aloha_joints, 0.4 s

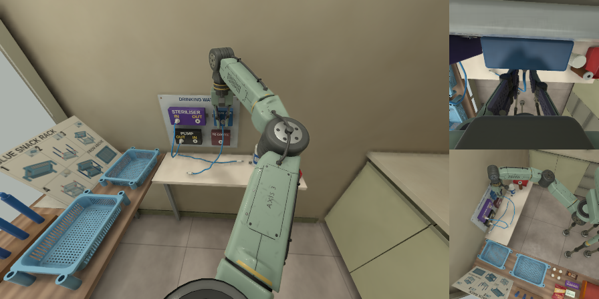R joints 47 107 -77 58 97 -108 31, 827 -183 238, 5 -2 -100, -29 -96 0, 20. Torso joints 525. Base. Head -16 38. Camera 239 -24 563, 76 -22 -61, -28 -96 0
[0.828, 1.875, -1.339, 1.015, 1.691, -1.882, 0.532, 0.17, 0.525, 0.000, 0.000, 0.000, -0.279, 0.662]

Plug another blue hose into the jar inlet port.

[0.827, 1.885, -1.331, 1.010, 1.697, -1.899, 0.529, 0.17, 0.525, 0.000, 0.000, 0.000, -0.279, 0.662]
